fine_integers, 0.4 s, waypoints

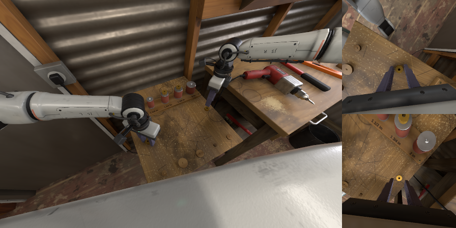R 489 -297 826, -1 0 -100, 71 -71 0, 39. L 362 48 764, 0 0 -100, 58 82 0, 37. Base. Head -12 55. Camera 141 -15 1276, 56 -12 -82, -21 -98 0
48868,-29707,82581,-29022,-12017,116,3922,36164,4778,76442,-9484,-29942,-58,3702,0,0,0,-2095,9583

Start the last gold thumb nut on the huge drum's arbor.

48868,-29708,82583,-29022,-12017,115,3922,36305,4744,77140,-9154,-30041,-56,1386,0,0,0,-2113,9577
